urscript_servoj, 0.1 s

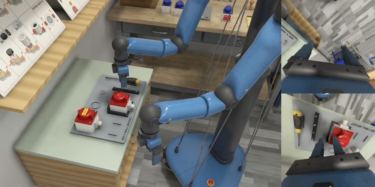R joints 2 11 101 0 -112 12, 495 -232 143, 0 0 -100, 24 97 0, 31. L joints -5 22 81 0 -104 5, 568 173 123, 0 0 -100, 0 100 0, 94. Torso joints 845. Base. Camera 868 694 1025, -33 -64 -69, -89 46 -1
servoj([0.0401, 0.1950, 1.7640, 0.0001, -1.9583, 0.2011]) # right
rq_move(170) # right
servoj([-0.0895, 0.3906, 1.4177, -0.0025, -1.8077, 0.0886]) # left
rq_move(0) # left
set_torso([0.845])
set_base([0.000, 0.000, 0.0000])

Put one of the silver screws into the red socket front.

servoj([0.0745, 0.1548, 1.7804, 0.0001, -1.9347, 0.0096]) # right
rq_move(209) # right
set_base([0.000, 0.000, 0.0003])
